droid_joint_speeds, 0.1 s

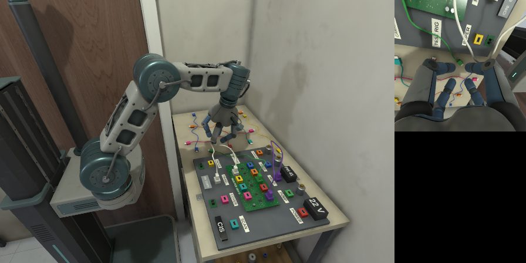R joints 69 -82 33 78 -45 72 -92, 481 36 91, -19 18 -97, -81 52 26, 36, tips 0 -27 157, 28 0 157, 0 27 157, -28 0 157. Torso joints 543. Base. Camera 295 -598 562, 14 82 -56, 98 -20 -5

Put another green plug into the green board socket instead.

[0.31, -0.38, 0.40, -0.30, -0.29, -0.08, -1.48, 0.78, 0.000, 0.000, 0.000, 0.000, 0.000, 0.000, 0.000, 0.000, 0.000, 0.000, 0.000, 0.000, 0.001, 0.000, 0.000, 0.00]
